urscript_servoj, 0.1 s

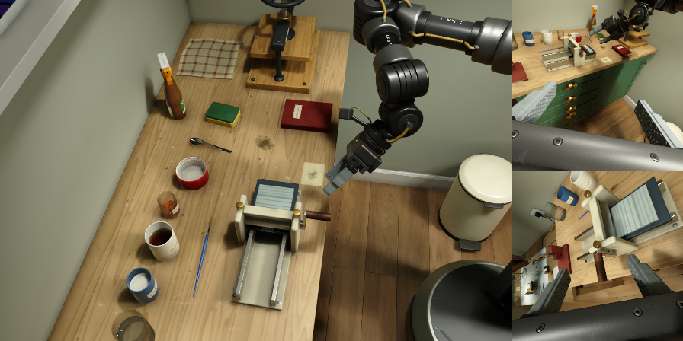R joints 75 70 -74 138 -78 -49 26, 503 -405 209, 75 -10 -65, -58 -58 -57, 80. L joints 65 47 -49 128 -51 10 -96, 445 73 331, 8 -92 -39, -100 -7 -4, 110. Torso joints 846. Camera 924 23 1068, -28 -52 -81, -83 55 -7
servoj([1.3078, 1.2284, -1.2912, 2.4157, -1.3576, -0.8579, 0.4551]) # right
rq_move(70) # right
servoj([1.1383, 0.8282, -0.8521, 2.2398, -0.8854, 0.1672, -1.6762]) # left
rq_move(0) # left
set_torso([0.846])

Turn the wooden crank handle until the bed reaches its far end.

servoj([1.4300, 1.2376, -1.3857, 2.4837, -1.4290, -0.8265, 0.5686]) # right
servoj([1.1367, 0.8269, -0.8536, 2.2381, -0.8856, 0.1655, -1.6790]) # left
set_torso([0.847])
